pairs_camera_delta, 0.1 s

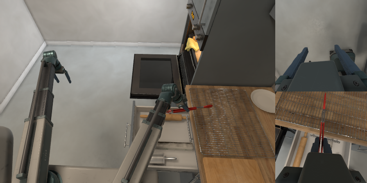R 303 106 1027, 57 48 66, 10 76 -64, 11. L -548 -76 1246, 2 63 78, 100 3 -5, 80. Camera 1854, -1 -63 -77

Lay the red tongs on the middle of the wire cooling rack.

R: position x=+51 y=+7 z=-3 rotation rx=-0.5 ry=-2.9 rz=-2.1 grip=-5 | L: position x=+0 y=+0 z=+0
